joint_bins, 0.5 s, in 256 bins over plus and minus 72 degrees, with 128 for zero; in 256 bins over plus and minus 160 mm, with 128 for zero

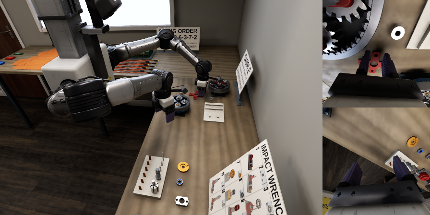R joints 123 33 -119 116 -68 71 26, 446 -129 181, 0 0 -100, 71 -70 -1, 79. L joints 98 41 -117 84 99 -69 31, 595 287 29, 0 0 -100, -14 -99 0, 32. Torso joints 425. Base. Camera 623 -770 727, -22 76 -61, 97 22 -8

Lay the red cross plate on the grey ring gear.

128 128 128 128 128 128 128 215 126 127 126 127 128 132 127 86 129 128 128 128
